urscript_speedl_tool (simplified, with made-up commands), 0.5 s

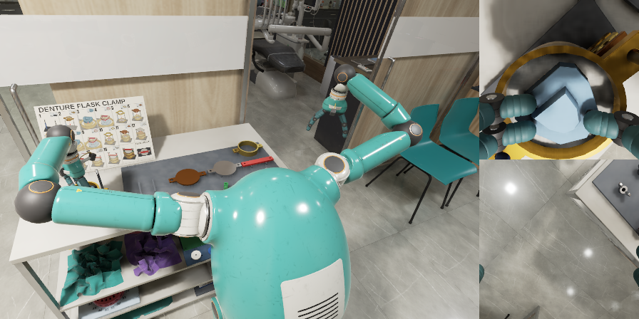R 404 548 943, 0 100 0, -95 0 32, 126, tips 0 -75 146, 12 74 147, -12 74 147. L -511 715 681, 1 100 -2, 81 -2 -59, 35, tips 0 27 129, 12 -25 131, -12 -25 131. Base. Camera 810, 5 61 79, 100 -8 0

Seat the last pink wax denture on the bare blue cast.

right: speedl(in_tool([0.000, 0.000, 0.000, 0.00, 0.00, 0.00]), a=5)
right: rq_move(0)
right: set_thumb([0.000, 0.000, 0.000])
right: set_index([0.000, 0.000, 0.000])
right: set_middle([0.000, 0.000, 0.000])
left: speedl(in_tool([-0.001, 0.001, -0.087, 0.00, 0.00, 0.00]), a=5)
left: rq_move(211)
left: set_thumb([0.000, -0.014, 0.000])
left: set_index([0.000, 0.013, 0.000])
left: set_middle([0.000, 0.012, 0.000])
set_base([0.000, 0.000, 0.000])
